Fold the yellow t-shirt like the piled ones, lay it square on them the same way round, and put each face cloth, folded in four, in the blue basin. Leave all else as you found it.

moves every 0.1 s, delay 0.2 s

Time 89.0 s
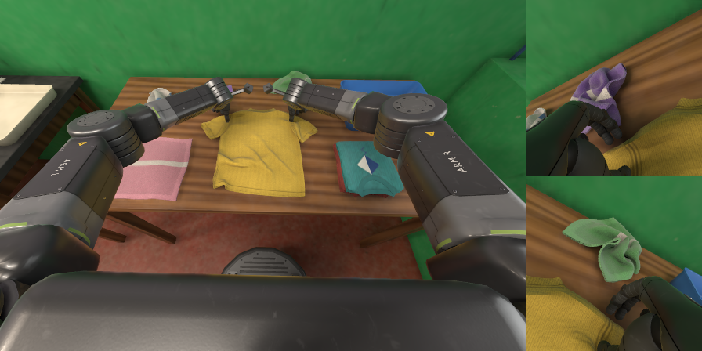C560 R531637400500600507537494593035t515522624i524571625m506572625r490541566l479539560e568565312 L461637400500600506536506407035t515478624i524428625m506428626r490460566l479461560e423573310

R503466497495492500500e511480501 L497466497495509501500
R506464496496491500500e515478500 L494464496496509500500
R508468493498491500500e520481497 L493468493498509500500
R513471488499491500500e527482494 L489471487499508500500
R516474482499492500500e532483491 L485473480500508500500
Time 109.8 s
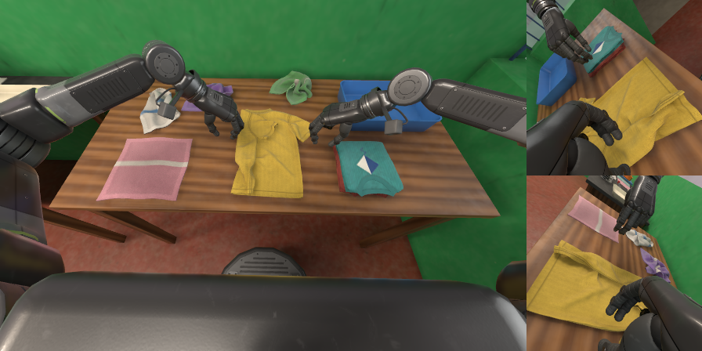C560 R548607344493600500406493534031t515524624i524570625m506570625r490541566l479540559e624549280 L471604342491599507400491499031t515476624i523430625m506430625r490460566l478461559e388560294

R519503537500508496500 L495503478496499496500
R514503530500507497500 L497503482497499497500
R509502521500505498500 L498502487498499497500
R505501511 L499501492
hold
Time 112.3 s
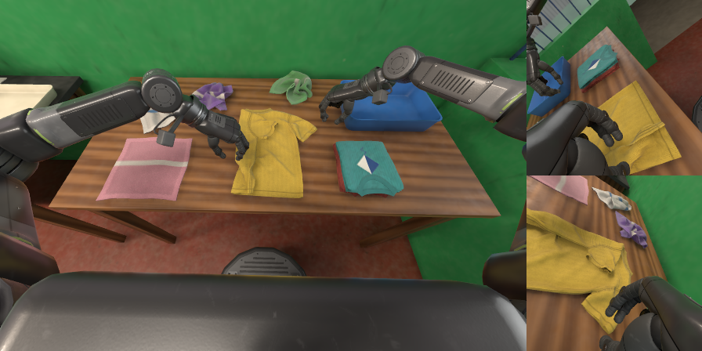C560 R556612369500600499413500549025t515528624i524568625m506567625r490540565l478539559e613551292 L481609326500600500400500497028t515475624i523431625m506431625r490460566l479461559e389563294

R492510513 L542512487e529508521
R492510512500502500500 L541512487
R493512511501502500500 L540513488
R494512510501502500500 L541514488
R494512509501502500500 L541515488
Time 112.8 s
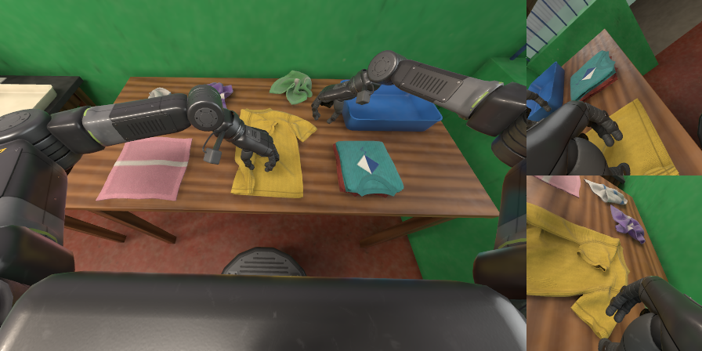C560 R552618375500600499415500553029t515525624i523569625m506568625r490540566l478539559e607555297 L501615320500600500400500497029t515475624i523431625m506431625r490460566l479461559e404567304

R495513509500502500500 L540516489
R495513508500502500500e488505508 L538516490
R496512507 L534516491
R497510505 L529515491
R498507504501501500500 L521511493
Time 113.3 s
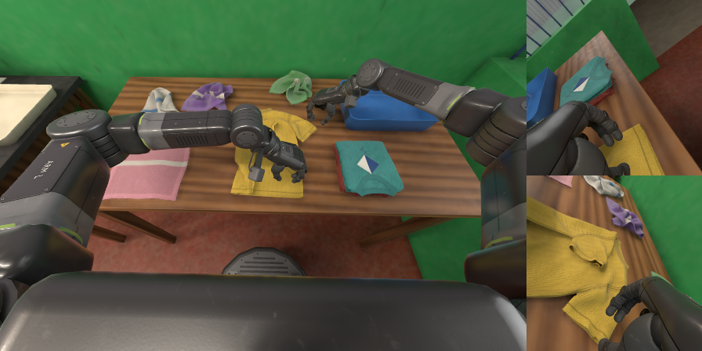C560 R549625380499600499417500556029t515525624i523569625m506568625r490540566l478539559e602558301 L521623315499600500400499498029t515475624i523431625m506431625r490460566l479461559e421574310

R498503502 L513507495
hold
L500500499
R499499499
hold
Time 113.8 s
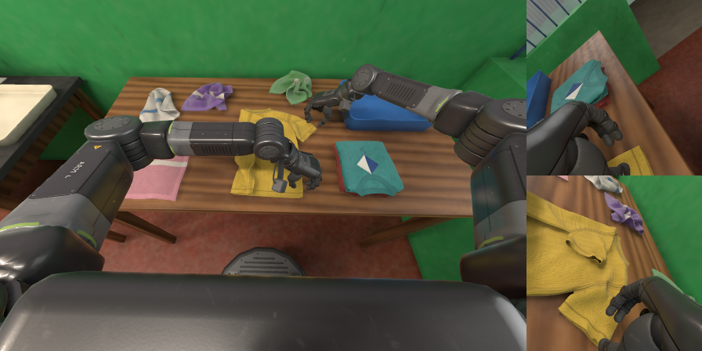C560 R549628382499600500417499556029t515525624i523569625m506568625r490540566l478539559e600560302 L529628313500600500400500497029t515475624i523431625m506431625r490460566l479461559e427576311

R499500499
R499502499 L500502499
R499505499 L500506499
R499511500 L501512499e502504499
R499516500 L501516499e503506498
R499518500 L501518499e503508497
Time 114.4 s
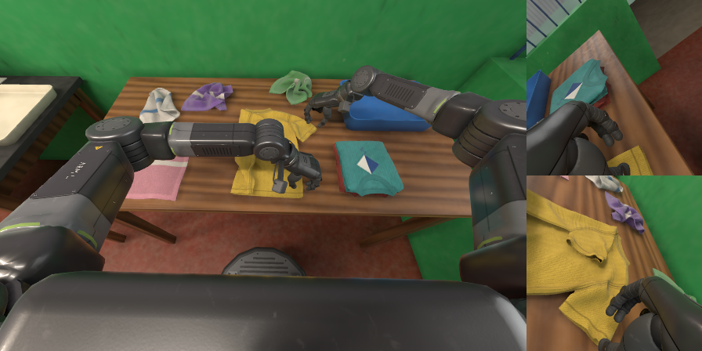C560 R549630382499600500417499556029t515525624i523569625m506568625r490540566l478539559e600561302 L530630314500600500400500497029t515475624i523431625m506431625r490460566l479461559e428578310

R499518500 L501518499
R499514500 L501514499
R499509499 L500510499
R499503499 L500504499
Rm500501500
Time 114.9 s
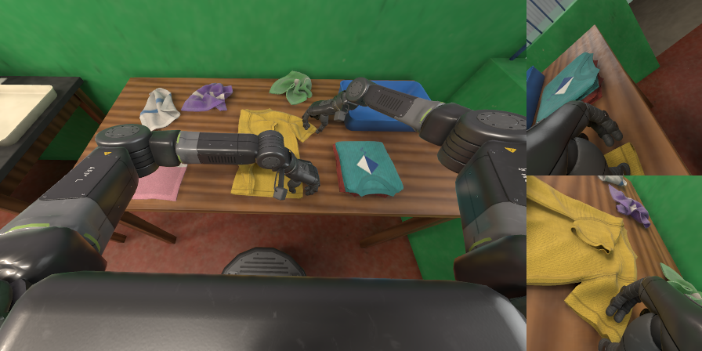C560 R549639382499600500417499556029t515525624i523569625m506568625r490540566l478539559e597566302 L531638313500600500400500498029t515475624i523431625m506431625r490460566l479461559e429582309

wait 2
Ri501500500
Rt500502500i501498500m500498500 Lt500497500i500502500m500502500
Rt500504500i500496500m500496500 Lt500495500i500504500m500505500
Rt500504500m500496500 Li500504500
Rt500504500i500496500m500496500 Lt500495500i500505500m500505500
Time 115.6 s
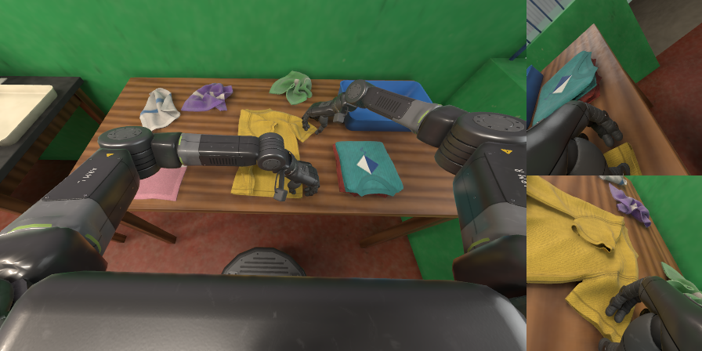C560 R549639383499600501417499556025t515527624i524567625m506566625r490540566l478539559e597567302 L531639314500600500400500497026t515474624i523433625m506433625r490460566l479461559e429582309

R500500499499500499500t500504500i500496500m500496500 Lt500496500i500505500m500505500
Ri500496500m500496500 Lt500496500i500505500m500505500
Rt500503500i500496500m500496500 Lt500495500i500505500m500505500
Rt500504500i500496500m500496500 Lt500495500i500505500m500505500
Ri500496500m500496500 Lt500495500i500505500m500505500
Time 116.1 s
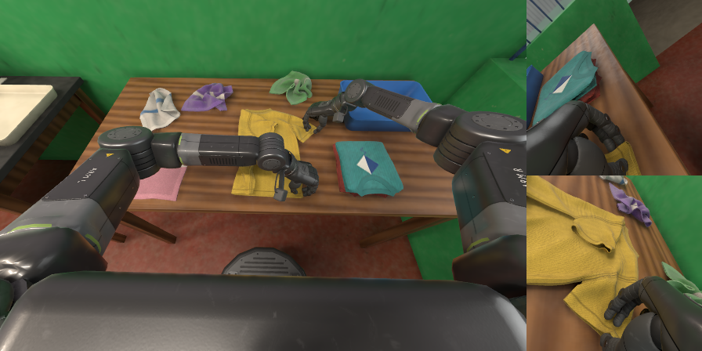C560 R549639383499600500417500556014t515532624i524561625m506560625r490540566l478539559e597567303 L531639314500600500400500497013t515468625i523440625m506441625r490460566l479461559e430582309

Rt500504500i500496500m500496500 Lt501494500i500505500m500505500
Rt500504500i500495500m500496500 Lt501494500i500505500m500505500
Rt499504500i500495500m500496500 Lt501493500i500506500m500506500
Rt499504500i500495500m500495500 Lt501493499i500506499m500506499
Rt500505500i500495500m500495500 Li500507498m500506499
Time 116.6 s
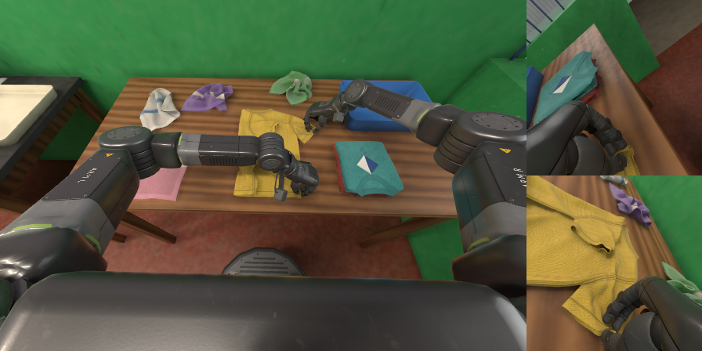C560 R549639383499600500417500556003t515537624i524555625m507555625r490540566l478539559e597567303 L531639314500600500400500497002t515463625i524446626m506447626r490460566l479461559e430582309

Rt500505500i500494500m500495500 Lt502482494i498508497m499508496r500500499l500500499
R500501498t500507500i499494499m500494500 Lt504469487i496513494m498513492r500500497l500500498
Rt500508499m500496499 Lt505460479i494517491m497518488l501500497
Rt501511496i498495498m499495497 Li494517492r500500497
Rt503525489i496489495m498488493r500500497l501500498 Lr500500497l501499497
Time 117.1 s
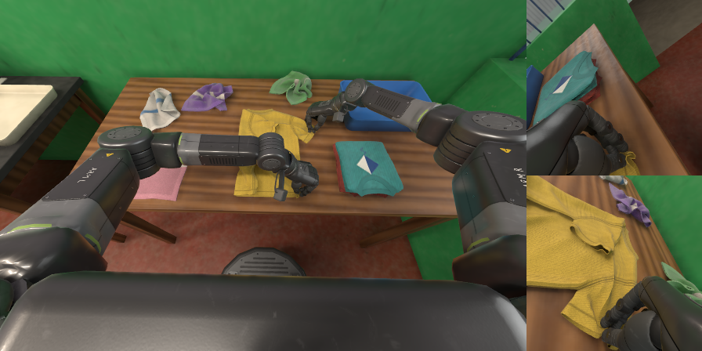C560 R549639383500600500417500556000t515538626i524549625m507551627r490540566l478539559e597566303 L531639314500600500400500497000t514462625i525450625m508449626r490460564l479461558e430582309

Rt504537482i494483492m497482490 Lt506461480r500500497
Rt505540480i494482491m497481489r500500497l501500497 Lr500500497l500500498
Rr500500497 Lr500500497l500500498
Rr500500497l501500498 Ll500500498
Rr500500497l501500498 Lr500499497l500499498
Rr500500497l500500498 Ll500499498
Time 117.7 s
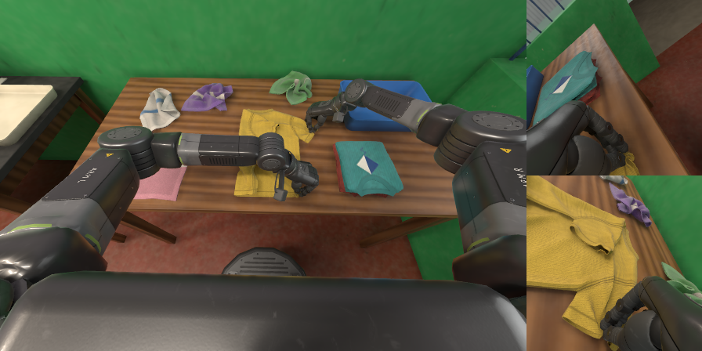C560 R549639383500600500417500556000t514540625i524547625m507551626r490540562l479539556e597566303 L531639314500600500400500497000t514461625i524451625m507449626r490460559l479460554e429582309

Rl500500498
Rr500501497l500500498 Lr499499499l500499499
Rl500501498
R500500498500500500500r500501498 Lr500499499
R499496498501499500500r500501498l500501499 L498497500500500499500r500498499
R498491499501497500500l500501499 L498494499
R495484499502495500500r500501499 L497490499500500498500
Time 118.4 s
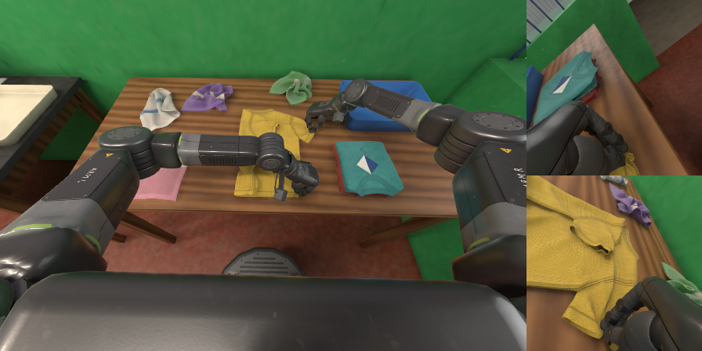C560 R549639383500600500417500556000t514540625i524547625m507551626r490541557l478540552e597566303 L531639314500600500400500497000t514461625i524451625m507449626r490458556l478459551e429582309

R492478499503494500500r499501499l500501499 L496487498500500497500
R490474499504493499500 L495486499500500497500
R489473499504492499500 L494486499500500497500
R488474499504491498500r500501500e498486504 L493488499500500496500
R485474499505490496500 L493489499500500496500
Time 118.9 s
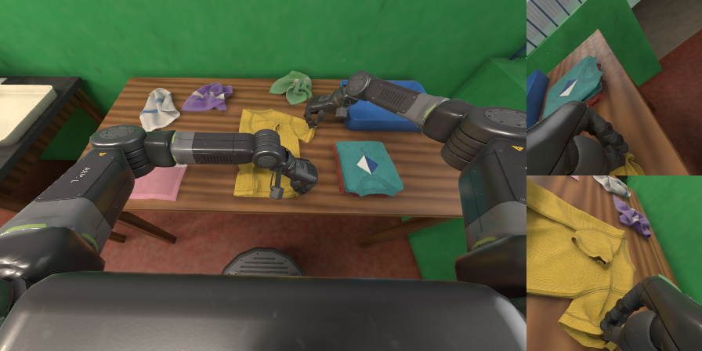C560 R546630382500600505412498548000t514541625i524546624m507551626r490542556l478542551e598562303 L529634313504600500400504497000t514461625i524451625m507448626r490457556l478459551e425580309

R482475499505489495500 L493490499500500496500
R479476499505488494500 L493490499500500495500
R478479500505489494500 L492492499500500495500
R477481500505489493500 L491493499500500495500
R476483499504489492500 L490493500500500495500
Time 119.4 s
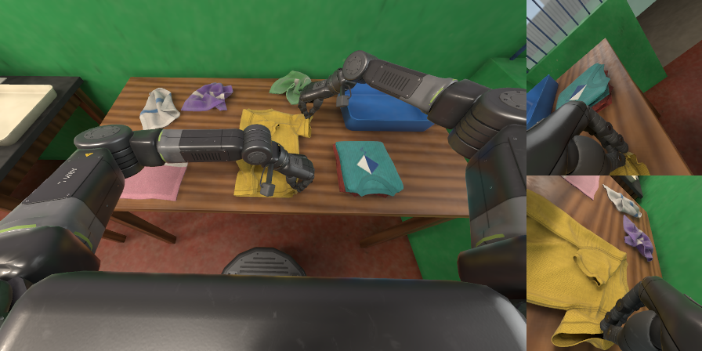C560 R538618383506599513405501531000t514541625i524546624m507551626r490543556l478542551e595555305 L527629313511599500401511497000t514461625i524451625m507449626r490457556l478459551e419580307

R474484499504489490500 L489494499500500494500
R472486499504490490500e476483510 L488496499500500494500
R471488499504490490500i494486493 L488497499500500494500
R471493499504490490500 L489497500500500494500
R471498498504491490500 L489499499500500495500
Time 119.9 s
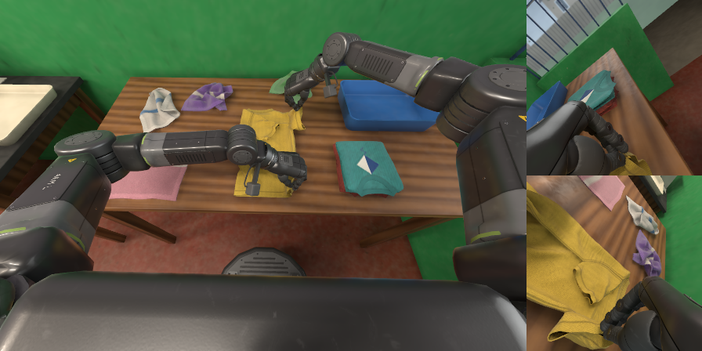C560 R526611383517596523402514514000t515544624i523543623m507552627r490543556l478542551e585548310 L522627313520598500402520497000t514461625i524451625m507449626r490457556l478459551e411581303

R472503499504492490500 L489501499500500495500
R472507499503492491500 L490502500500500495500
R472512498503492491500 L490503501500500495500
R473514498503493490500 L490504500500500495500
R475515499503493490500 L490505499500500495500
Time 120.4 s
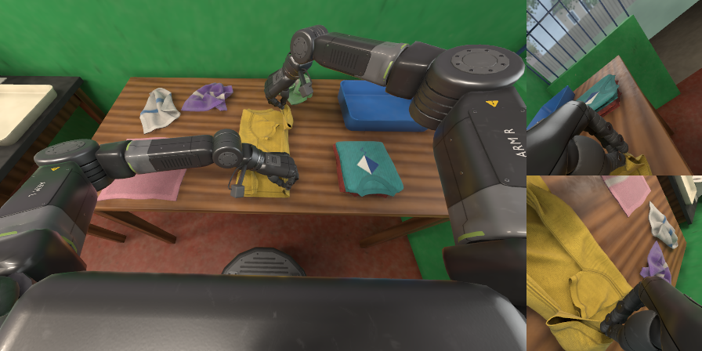C560 R513612384528591532405530501000t514545624i523544624m507552627r490543556l478542551e570547314 L517627314529596500404529497000t514461625i524451625m507449626r490457556l478459551e404582298

R476515499502493491500e463504503 L491505499500500495500
R478517498502494491500e465506501 L491506499499501495500
R480517498502495491500 L491506499500500494500e490503490
R483518498502496492500e469517499 L492506499500500495500
R485517499502496493500e472519497 L493506499500500496500
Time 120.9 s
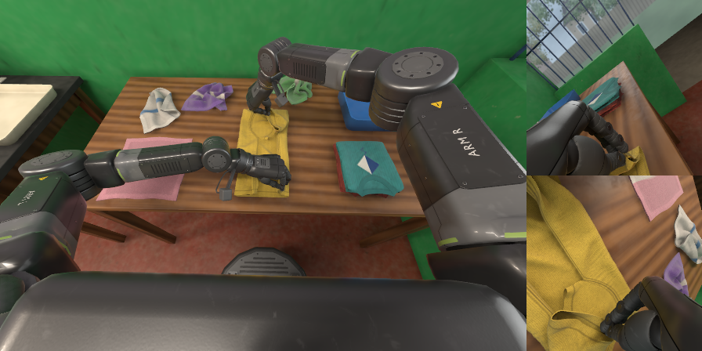C560 R501620384539584539411545492000t514546624i523544624m507552627r490543556l478542551e553550315 L513630314538593499407537498000t514461625i524451625m507449626r490457556l478459551e398584293

R489515499502497494500t505532482e478517496 L495504500500500496500
R493510499501498496500e483513497 L497503499
R497505498501499498500m497479487 L499501499
R500501499
hold
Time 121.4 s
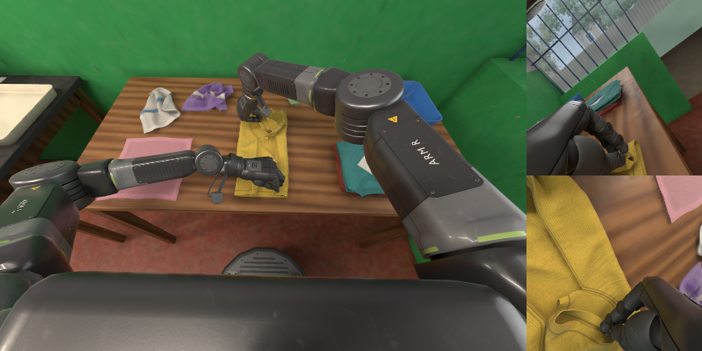C560 R495627384545578543417554488000t514546624i523544624m507553627r490543556l478542551e544557314 L510632314544590500410544497000t514461625i524451625m507449626r490457556l478459551e396586289

hold
hold
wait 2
R502499499 L502499499
hold
hold
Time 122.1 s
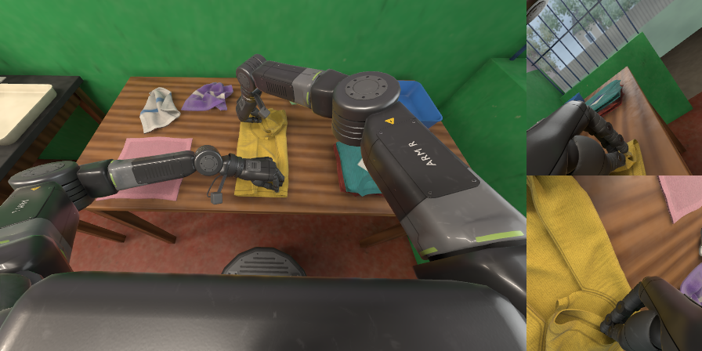C560 R495627384545578543417555488000t514546624i523544623m506553627r490543556l478542551e544557314 L510632314544590500410544497000t514461625i524451625m507449626r490457556l478459551e396586289

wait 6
R499499499500500501500
R497499499501501503500
R493500500502501506500e505507500 L500500499
R492501500503502508500e509509500 L500501499
R492503500504502508500e509510500 L501502499
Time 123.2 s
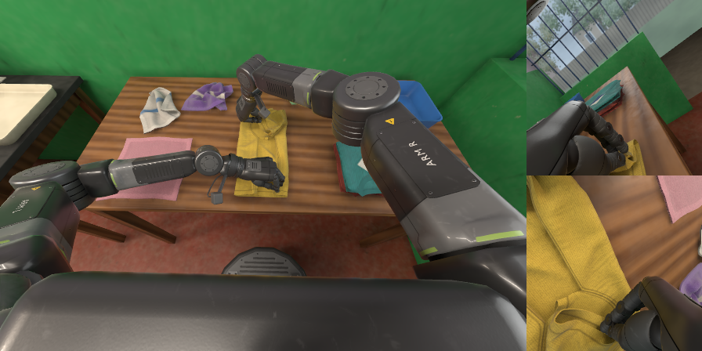C560 R494627384544579544416553489000t514547624i523544623m506553627r490543556l478542551e545558314 L510632314544590500410544497000t514461625i524451625m507449626r490457556l478459551e396586289

R493503501504502507500e508509499 L501502499500500499500
R493505500503501505500e501510500 L501504499
R495506500e496510499 L501505499500500499500
R496506499e494510498 L501504499500500499500
R498505500e494509498 L501503498500500499500
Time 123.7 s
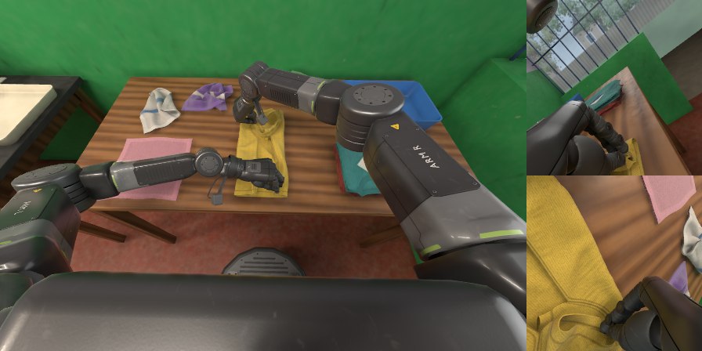C560 R490630385536581546410544494000t514547624i523544623m506553627r490543556l478542551e547563314 L510634314544590500410544497000t514461625i524451625m507449626r490457556l478459551e396588288

hold
hold
hold
hold
hold
hold
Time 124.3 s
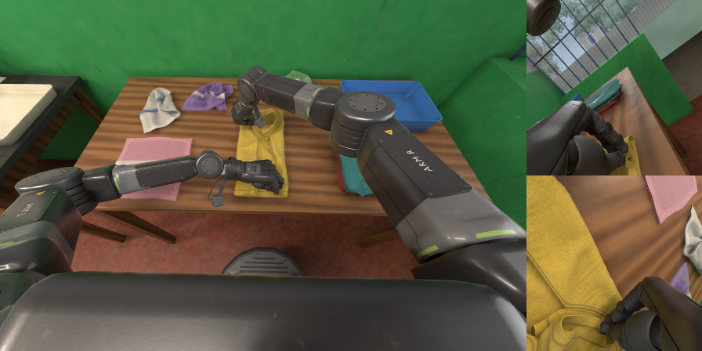C560 R489632385536581547410544494000t514547624i523544623m506553627r490543556l478542551e546565313 L510635314545589500411545497000t514461625i524451625m507449626r490457556l478459551e396589288

hold
Rt504524487i497493496m499484490r500500501l500499501 Lt505468485i496511495m498513492r500500501l500500501
Rt502503497i500505501m500499496r500498503l500500503 Lt503489495i499496500m499499497r500503503
Rt501483501i501522502m501513498r500497505l501497506 Lt502510499i500485501m500485499r500504506l500501505
Rt500476502i500523502m501516499r500498508l501498505 Lt502516500i500485500m501483500r500502505l501502507
Rt500471503i501518502m501517500l501499503 Lt501521500i499481499m501483500r500500504
Rt500485501i499510500m500508500r500500504l500500502 Lt500511500i499489499m500493500r500500502
Rt500496500m500502500r500500502 Lt500503500i499495500r500500502l500500502
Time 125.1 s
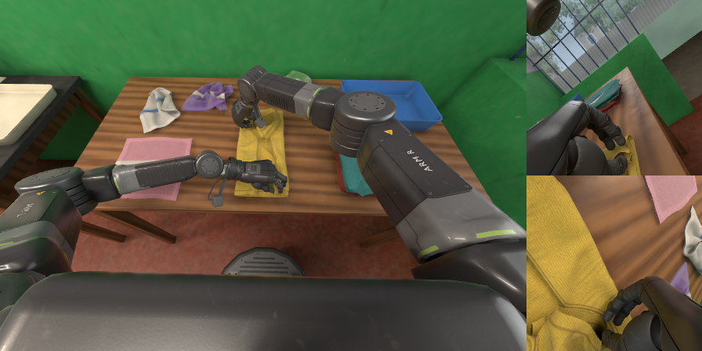C560 R489632385536581547410544494025t515527625i525565626m506568625r490540564l478539557e546565313 L510635314545589500411545497025t515473624i524436625m506432625r490460562l479460558e396589288

Rl500500502 Lr500500502
Rt500502500r500500501 Lr500500502
Rm500499500 Lr500500502
Rl501500501
hold
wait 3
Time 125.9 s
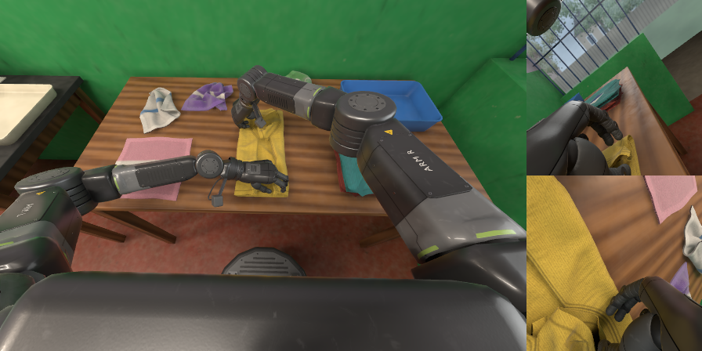C560 R489632385536581547410544494031t515524625i524570625m506570625r490540566l479539559e546565313 L510635314545589500411545497031t515476624i523431625m506430625r490460566l478460560e396589288

R501493498499502502500 L501494499500500501500
R502486497498503505500 L501487499500500502500
R504477497497505508500 L500479499500500504500
R505474497497507509500 L498475499500500505500
R506472496497509511500 L496473500500499505500
R508473495496510512500 L493474499500498506500
R511476495496512511500 L489475500499494506500
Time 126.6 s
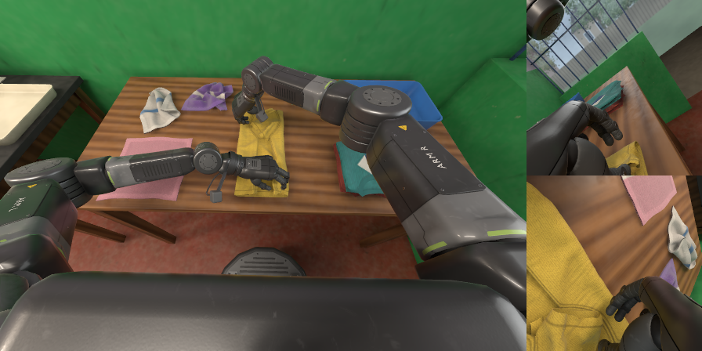C560 R490624384531586541406534500031t515524625i524570625m506570625r490540566l479539559e554561314 L509627314541591500409541497031t515476624i523431625m506430625r490460566l478460560e395582291

R513480495497513509500 L484476502498490506500e487476499
R515482495498514508500 L478478504497488506500
R518482494498515508500 L472479506497488507500
R522483494498515508500e529492497 L468480509497488507500
R524484494497515508500e530491495 L465481510497488507500
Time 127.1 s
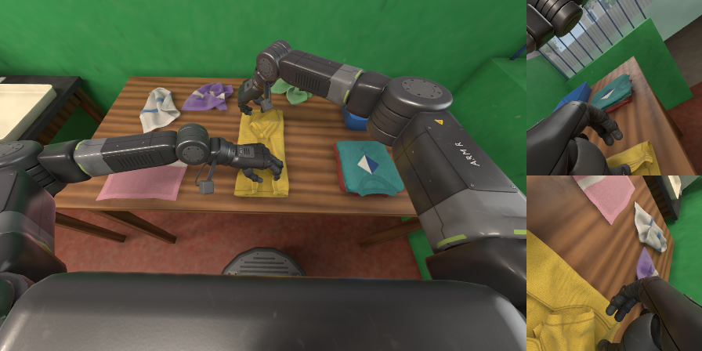C560 R495613381523592530404518520031t515524625i524570625m506570625r490540566l479539559e568558314 L501616315531595502406531483031t515476624i523431625m506430625r490460566l478460560e388571289

R526485494497515508500 L462482512497488506500
R527487494497515508500 L461484513497488506500
R528489495498514507500 L462485515497488507500
R529490495498515508500 L464487516497488507500
R528493495498515508500 L468490516497488507500
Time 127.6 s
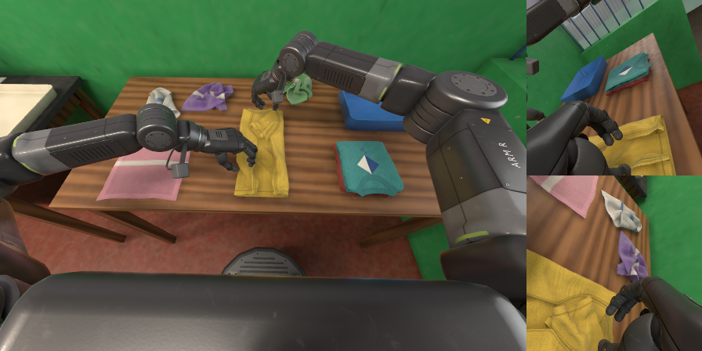C560 R507607379517596521410506544031t515524625i524570625m506570625r490540566l479539559e583555311 L482608321520598502409519462031t515476624i523431625m506430625r490460566l478460560e378562280

R527495495497515508500 L472492517497487506500
R526496496497514506500 L477495517498486506500
R524497497498514505500e518497491 L481497517498486505500
R523499497498515504500 L484499518499485503500
R523499497498515504500 L485499521499484502500
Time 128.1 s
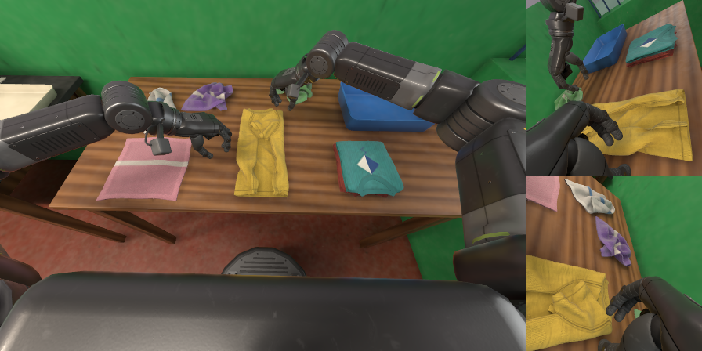C560 R520604377509599514424498565031t515524625i524570625m506570625r490540566l479539559e595555305 L466604330509600501419508442031t515476624i523431625m506430625r490460566l478460560e375558276

R523500496498515503500 L486499522499483502500
R523499497498515503500 L487499524500483502500
R523499497498515502500 L488500526500484502500e505496509
R523500497497515502500 L488500529500484502500e508498512
R523500497498515503500 L489500530499483502500e509499514
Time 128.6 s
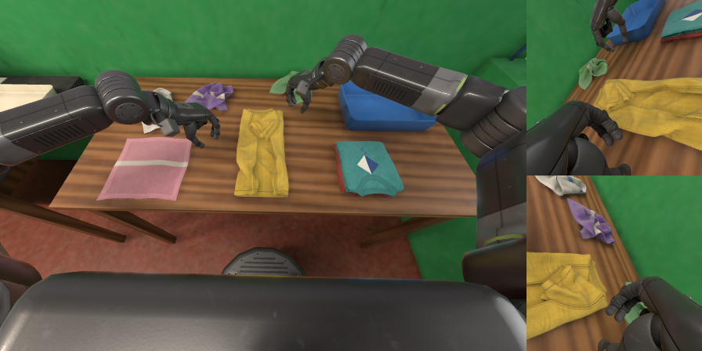C560 R530605375506599508443497582031t515524625i524570625m506570625r490540566l479539559e603555301 L459605341506600501438504422031t515476624i523431625m506430625r490460566l478460560e376558278

R523501497498515503500 L491501531499483502500
R523502497498515503500 L492502532500483502500
R523501498498514503500 L494501533500484502500
R521502498498513502500 L495501532500485502500
R519502498498512502500e506498495 L497502530500486502500
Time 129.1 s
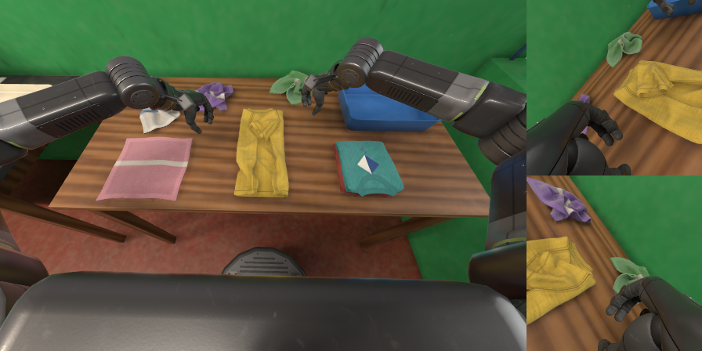C560 R542605374503600503466498594031t515524625i524570625m506570625r490540566l479539559e608556297 L453605357503600500462501407031t515476624i523431625m506430625r490460566l478460560e381558286

R515502499498510502500 L499502523500489502500
R511501499499507501500 L500501516500492501500
R506500499500504500500 L500500508
L499499503
hold
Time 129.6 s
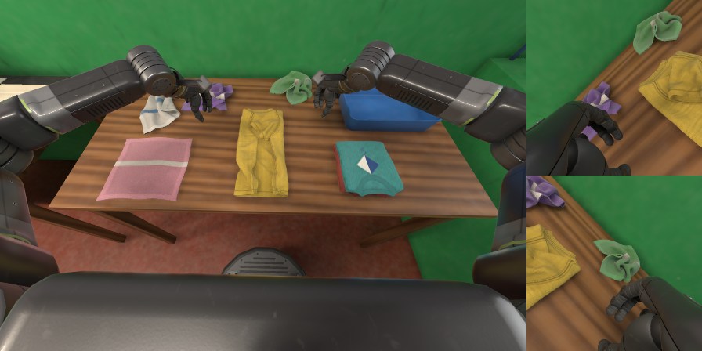C560 R549607374500600500483500599031t515524625i524570625m506570625r490540566l479539559e611556294 L452607369500600499481500402031t515476624i523431625m506430625r490460566l478460560e387559293

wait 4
L500499499
hold
hold
R494500504500499500500t500499500i500501500m500501500 L504499505t500501500i500499500m500499500
R487501511500497500500 L510500512501502500500
R479502519501495500500 L517502521501505500500
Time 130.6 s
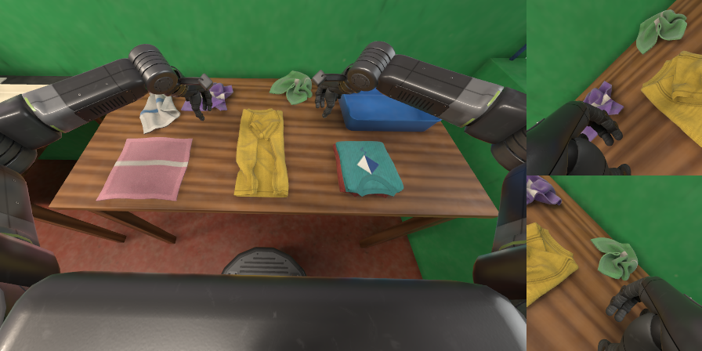C560 R549607375500600500483500599031t515524625i524570625m506570625r490540566l479539559e610556295 L452607371500600500481500402031t515477624i523430625m506430625r490460566l478460560e388559293

R473504525501494500500 L522504527501506501500
R469507529502493500500 L526507531502507501500e530502523
R467510531502492500500 L529509533502508500500
R468511530503492500500 L528511533503508500500
R469512529503492500500 L529513533503508500500
